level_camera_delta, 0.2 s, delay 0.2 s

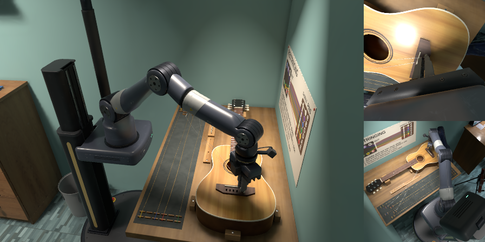R 176 703 672, -1 100 1, 41 2 -91, 6. Base. Camera 816, -2 54 84, 100 4 0

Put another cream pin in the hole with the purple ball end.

R500500500500500500515 B500500500
